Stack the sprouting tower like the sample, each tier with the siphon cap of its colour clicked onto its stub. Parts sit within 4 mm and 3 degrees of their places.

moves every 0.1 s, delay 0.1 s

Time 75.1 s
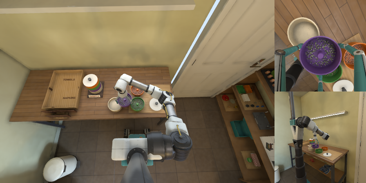C566 R471767347499600500588501547137t500426700i565539700m435538700e558708326

R493499497
R487499495
R474500492
R463501490
R452501488501500500500
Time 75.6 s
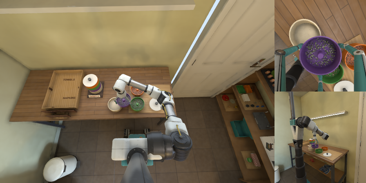C566 R469767346499600500588501547137t500426700i565539700m435538700e554707326

R448502487
R453506487
R462510489
R477512493
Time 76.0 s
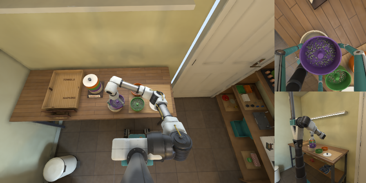C566 R451768342500600500588500547137t500426700i565539700m435538700e539706326

R489512497
R498511499
R500509499
R500508499
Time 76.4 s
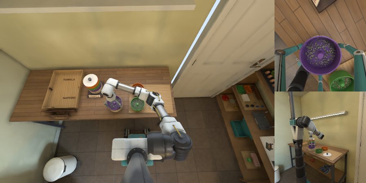C566 R446773340500600501588500547137t500426700i565539700m435538700e535707325

R500506499
R500504499
hold
hold
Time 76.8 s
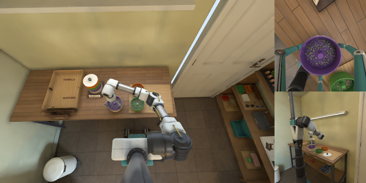C566 R446775341499600500588500547137t500426700i565539700m435539700e534708324

hold
hold
hold
Ri481490501m517490502
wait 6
R500502498t500507501i490495502m509495502
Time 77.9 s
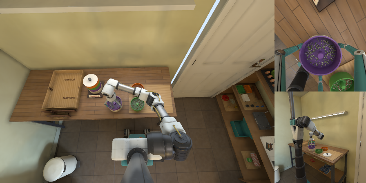C566 R446775341499600500588500547137t500426700i565539699m435538700e534708324

R500501498t500501500i499500500m501500500
R500500498t500499500i501500500m499500500
R500499499t500498500i501500500m499500500
R500498499t500498500i501501500m498501500
R500496499t500497500i502501500m498501500
R500492499t500492500i506503500m493504500
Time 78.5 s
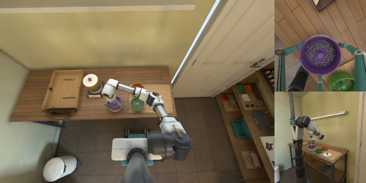C566 R446775340499600501588500547141t500424700i567540699m433539699e534708324

R501486499t500490500i508504500m492504500
R505477499500499499500e504495504
R514470499500496499500i503501500
R532475499500492500500t500499500
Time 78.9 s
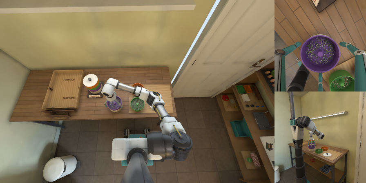C566 R447771340499600501588500547161t500414700i575544699m425544699e535707325

R550486499500487500500
R563498500499484500500
R567503500499482499500e564502500
R567506499499482499500e565501495
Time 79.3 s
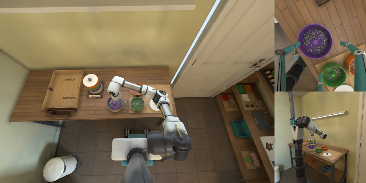C566 R462765340499600501581500558162t500412700i576544699m425544699e550705328

R567506499499483499500e565499492
R566506499500483499500e565495490
R564507499500483499500e563493487
R557508499500485499500e555493486
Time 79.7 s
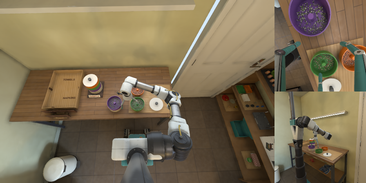C566 R485767341499600500567500574162t500412700i576544699m425544699e572705326

R547509499499488499500e545494486
R529511499499492499500
R514512499
R503509499
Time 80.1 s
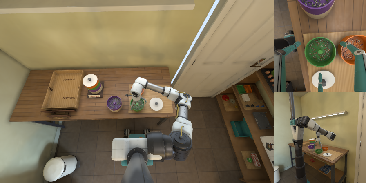C566 R502770341500600500554500584162t500412700i576544699m425544699e588703321

hold
hold
hold
hold
hold
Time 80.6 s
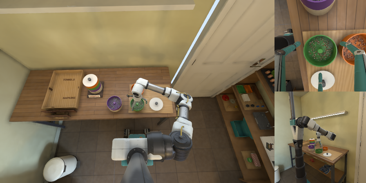C566 R503773341500600500553500585162t500412700i576544699m425544699e589704320

hold
R497504499
R496509500
R496518499
R497522499
R498522499
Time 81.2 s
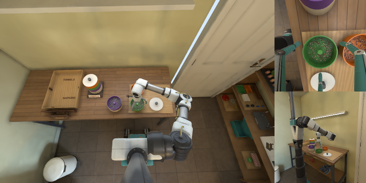C566 R502776341500600500553500585162t500412700i576544699m425544699e588705320

R499518499
R498510499
hold
R499500499
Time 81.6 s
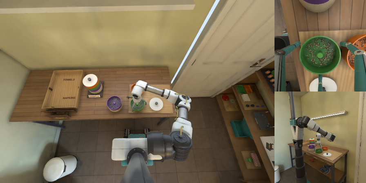C566 R502783341500600500553500585162t500412700i576544699m425544699e588707319

hold
hold
Rt500505500i495497500m504497500
hold
Rt500505500i495497500m504497500
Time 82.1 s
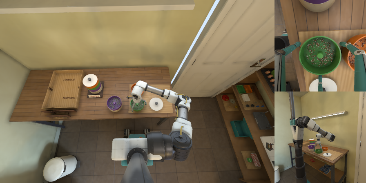C566 R502783341500600500553500585156t500415700i573542699m427542700e588707319

Rt500505500i495497500m504498500
Rt500505500i495497500m504498500
Rt500505500i495497500m504498500
Rt500505500i495497500m504498500
Rt500505500i495497500m501500500
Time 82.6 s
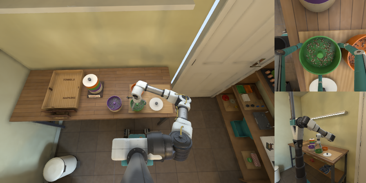C566 R502783341500600500553500585140t500424699i565538699m433539699e588707318

Rt500501500i497499500m502499500
Rt500506501i491495502m509494502
Rt500511501i485491502m517490502
Rt500514501i481489502m520489502
R499496499
R499491499
R498481499
R496469499500501500500
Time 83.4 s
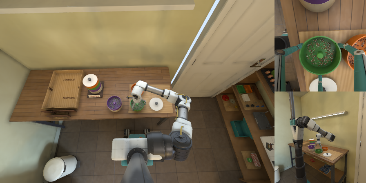C566 R502782341500600500553500585137t500426699i564537699m433539699e588707319

R488458499500505501500
R477452499500510500500
R466454498500516500500
R458463498500519500500e462490519
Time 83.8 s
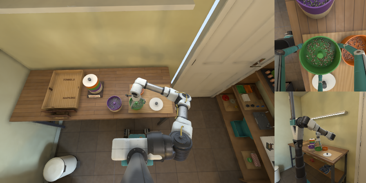C566 R499770341500600500558500582137t500426699i564537699m433539699e585703322

R454471498500522500500e460488519
R453477498500522500500e459482520
R455480498501522500500e461481519
R458483498501520500500
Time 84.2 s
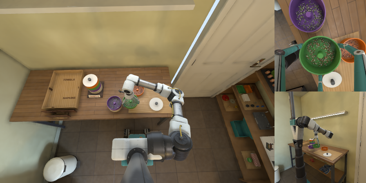C566 R486760341500600500574500568137t500426699i564537699m433539699e571699329

R467491498500516500500
R480501499500509501500
R491506499500504501500
hold
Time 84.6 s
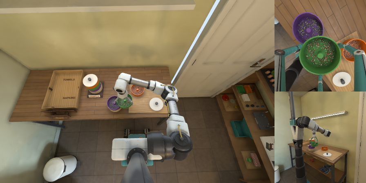C566 R473755340500600500588500548137t500426699i564537699m433539699e561696333

R500501499
hold
hold
hold
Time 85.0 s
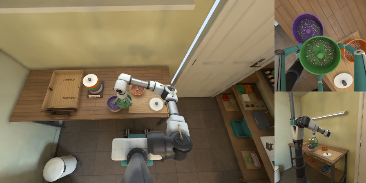C566 R472757340499600500588501548137t500426699i564537699m433539699e560697332

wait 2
R493499499
R486499499
R473499499
R461499499m520490502
R451500499
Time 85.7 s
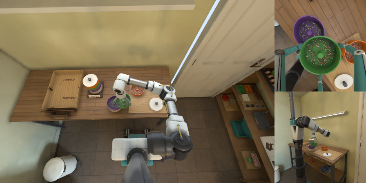C566 R468757340499600500588501548137t500426699i564537699m433539699e556697332

R446501498
R451504498
R461508499501500500500
R478511499
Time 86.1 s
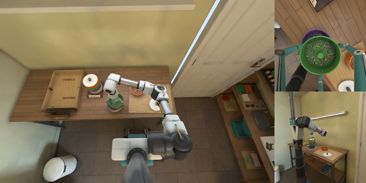C566 R452758340500600500588500548137t500426699i564537699m434539700e540695332

R490512499e492508494
R498511499e499509495
R500509499i481491502m519490502e500507496
R500508499
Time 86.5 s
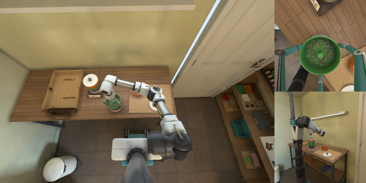C566 R446762340500600500588500548137t500426699i564537699m434539700e535697331

R500506499
R500504499
hold
hold
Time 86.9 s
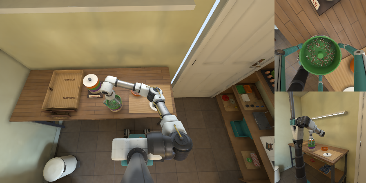C566 R446765341500600500588500548137t500427699i564538700m434539699e535698330

Rt500506501i490495501m510495502
R499501499t500501500i500500501m500500501
R499499499t500499500i501501500m499500500
Rt500498500i501501500m499501500
R500497499t500498500i501501500m499501500
R500496499t500497500i502501500m498501500
R499492499t500491500i507503500m493503500
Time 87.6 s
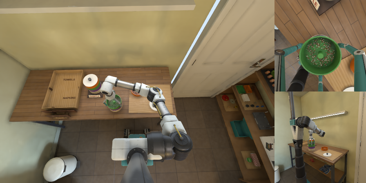C566 R446765340500600500588500548142t500424699i566539700m432541699e535698330

R499488499t500489500i509504500m492504500
R501478500m495502500
R505470502
R516467511500498500500
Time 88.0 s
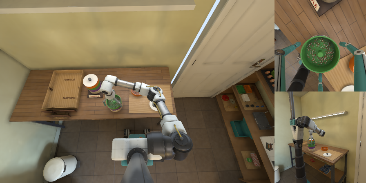C566 R446761340500600500588500548162t500413699i575544700m424545699e535696331

R528471520500496500500
R541483529500494500500
R547495533500494500500
R550504535499494499500e543499503
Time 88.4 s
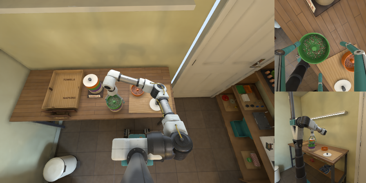C566 R455751347499600501586500551163t500412699i576544700m424544699e543691335

R550507536499494499500e542500500
R550508536500493499500e541500499
R550507536500493500500
R550507535500493500500
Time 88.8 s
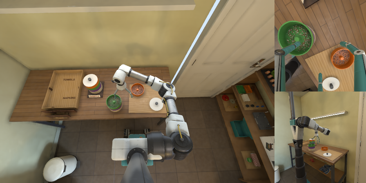C566 R472753359499600500582501557163t500412699i576544700m424544699e558690335

R550507536500493500500
R549509535501493499500
R547512533501494499500
R539519528500495499500
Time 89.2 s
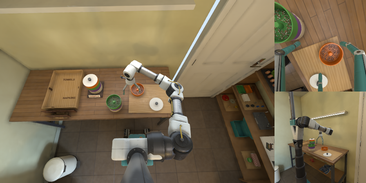C566 R488755370499600500577501563163t500412699i576544700m424544699e571688334

R531527522500496500500
R518533513
R509533507
R502527501
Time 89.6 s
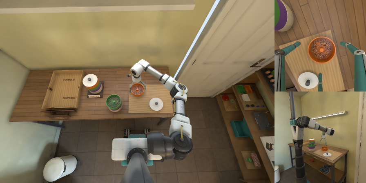C566 R502764381499600500573501568163t500412699i576544700m424544699e576690332

R500519499
R499510499
hold
R499500499
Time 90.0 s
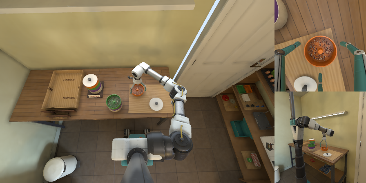C566 R502773381499600500573501568163t500412699i576544700m424544699e576693331

hold
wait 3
R499503499
R498509499500500499500
R498517499
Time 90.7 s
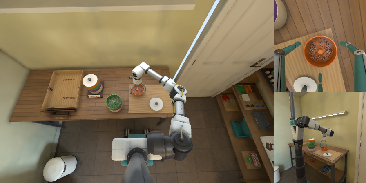C566 R502774382500600500573500568163t500412699i576544700m424544699e576693331

R498522500
R499522500
R500517499
R499510498
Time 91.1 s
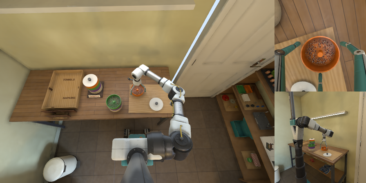C566 R502781382500600500573500568163t500412699i576544700m424544699e574696330

hold
R499500499
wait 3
Rt500504500i498498500m502498500
Rt500506500i496497500m504497500
Rt500506500i496498500m504497500
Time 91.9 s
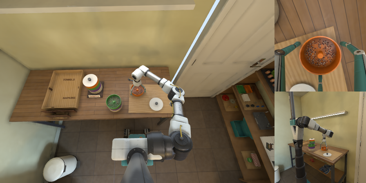C566 R502783382500600500573500568161t500413699i575544700m424544700e573697330

Rt500506500i496498500m504498500
Rt500506500i496498500m504498500
Rt500506500i496498500m504498500
Rt500506500i496498500m504498500
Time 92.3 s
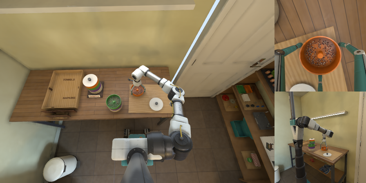C566 R502783382500600500573500568148t500421699i571541700m429540700e573697330

Rt500506500i496498500m504498500
Rt500501500i496498500m500499500
Rt500503501i498499501m502498501
Rt500508501i492495501m509494501
Rt500514501i486491502m517491502
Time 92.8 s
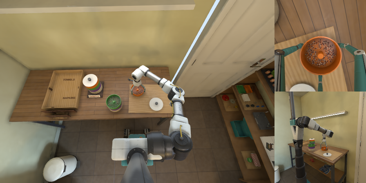C566 R502783382500600500573500568140t500426699i566539700m432539699e573697330

R499498499t500516501i482489502m520489502
R499494499m519488502
R499487499t500514501
R498474497e504493502
